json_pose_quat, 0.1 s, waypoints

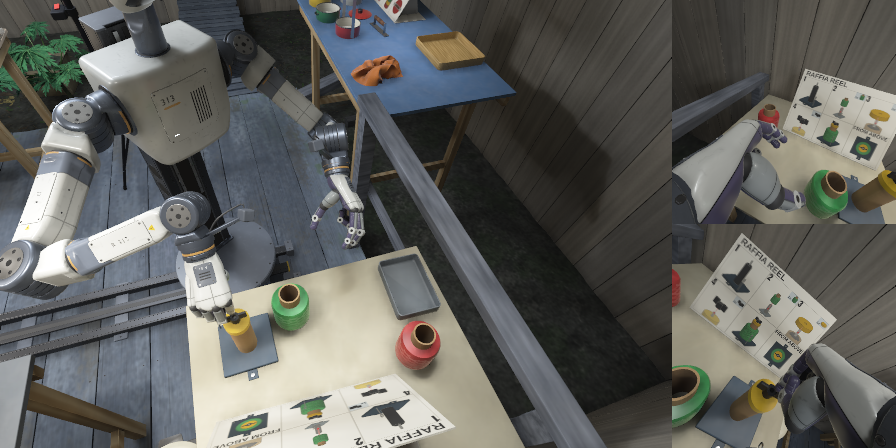R 586 -273 208, 9 -2 -100, 86 -50 9, 0, tips 21 44 80, 18 48 125, 6 44 74, -10 40 66, -22 38 59. L 625 -1 228, 8 -71 -70, -99 -11 0, 76, tips 15 -1 125, 24 -92 126, 6 -92 125, -10 -40 66, -22 -39 60. Camera 925 -374 906, -37 48 -80, 76 65 4
{"right": {"position": [0.586, -0.273, 0.208], "rotation": [0.033, 0.865, 0.500, 0.033], "gripper": 0.000, "thumb": [0.021, 0.044, 0.080], "index": [0.018, 0.048, 0.125], "middle": [0.006, 0.044, 0.074], "ring": [-0.010, 0.040, 0.066], "little": [-0.022, 0.038, 0.059]}, "left": {"position": [0.625, -0.001, 0.228], "rotation": [0.260, 0.687, -0.614, 0.290], "gripper": 0.076, "thumb": [0.015, -0.001, 0.125], "index": [0.024, -0.092, 0.126], "middle": [0.006, -0.092, 0.125], "ring": [-0.010, -0.040, 0.066], "little": [-0.022, -0.039, 0.060]}}

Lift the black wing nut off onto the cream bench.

{"right": {"position": [0.591, -0.269, 0.210], "rotation": [0.005, 0.865, 0.502, 0.005], "index": [0.017, 0.047, 0.124], "middle": [0.006, 0.043, 0.075]}, "left": {"position": [0.625, 0.000, 0.228], "rotation": [0.261, 0.687, -0.613, 0.292], "thumb": [0.015, -0.001, 0.124], "index": [0.023, -0.093, 0.125], "little": [-0.021, -0.039, 0.059]}}
